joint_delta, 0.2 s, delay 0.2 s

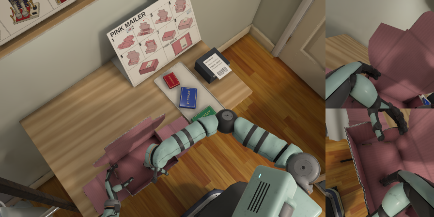R joints 91 11 -70 77 109 -107 93, 422 116 900, -47 -20 -86, 79 34 -51, 81, tips 14 -7 103, 17 88 105, 3 90 105. L joints 10 58 -11 111 113 -24 45, 496 234 942, 18 -97 -14, -97 -20 10, 71, tips 13 3 105, 18 -81 105, 6 -80 105. Torso joints 217. Base. Camera 217 257 2222, 28 -23 -93, -64 -77 0

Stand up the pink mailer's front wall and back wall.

R495492499477506498485500t499501500i500501499m497525491 L489448524481528471438499t500499500i500500500m490500500 T499
